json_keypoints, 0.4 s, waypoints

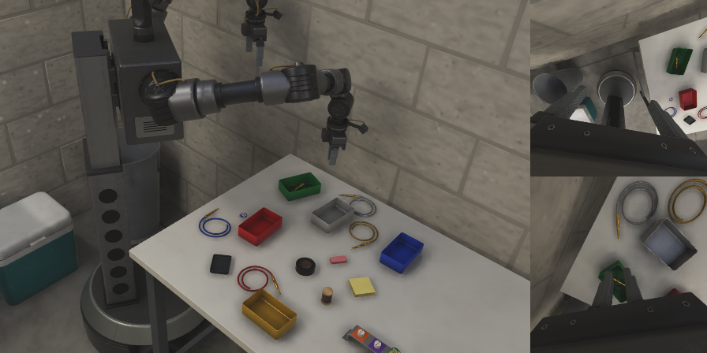R 610 -270 149, -1 1 -100, -22 -98 -1, 20. L 429 70 385, 0 0 -100, 0 -100 0, 110. Base. Camera -127 -1652 1191, 28 76 -59, 95 -30 6
{"right": {"points": [610.4, -271.1, 269.0, 614.1, -250.8, 149.2, 605.4, -289.6, 148.9]}, "left": {"points": [428.8, 70.0, 504.6, 428.8, 5.1, 384.5, 428.8, 135.1, 384.6]}, "base": [0.0, 0.0, 0.000]}

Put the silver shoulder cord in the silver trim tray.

{"right": {"points": [661.2, -291.9, 232.3, 668.6, -273.0, 112.4, 654.6, -310.2, 112.2]}, "left": {"points": [428.6, 70.2, 504.6, 428.6, 5.3, 384.6, 428.5, 135.3, 384.7]}}
